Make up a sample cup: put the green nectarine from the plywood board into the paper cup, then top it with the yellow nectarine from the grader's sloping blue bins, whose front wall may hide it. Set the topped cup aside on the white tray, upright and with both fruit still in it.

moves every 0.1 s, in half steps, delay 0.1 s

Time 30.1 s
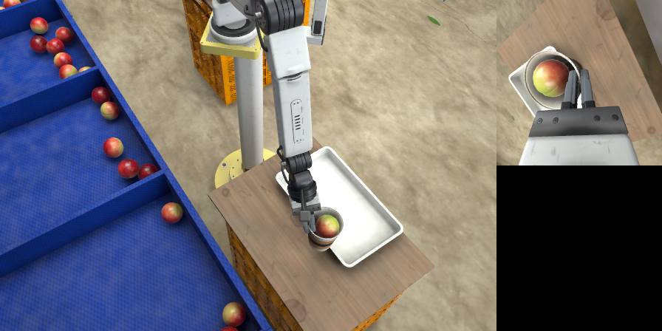C557 R533754366519584449402512482005

R569500571502480499500
R569500571501478498500
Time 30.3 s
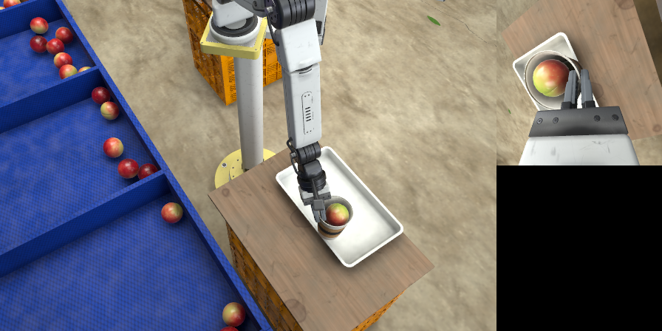C557 R540754373523584451404512475005

R562514562499480498500
R548536549500484500500
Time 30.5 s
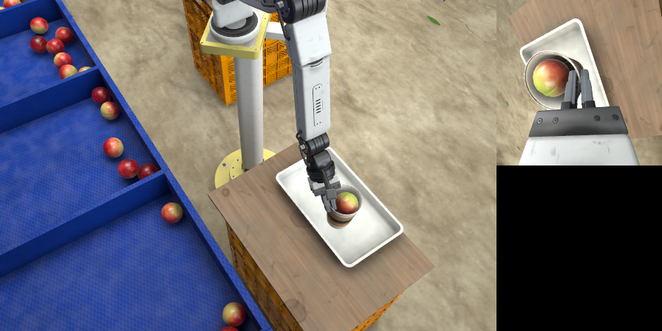C557 R548754380527584453406512468005

R532548533500490500500
R517546516
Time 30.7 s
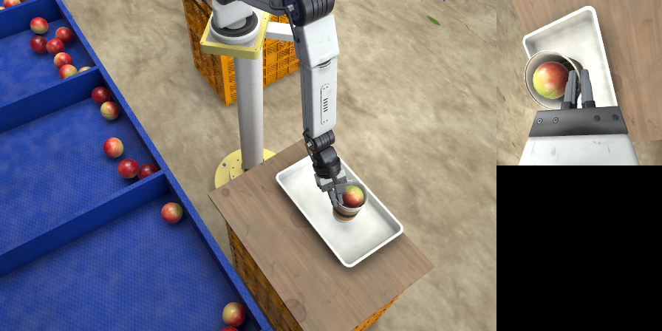C557 R552759385529584454408512463005

R505532505499498498500
hold
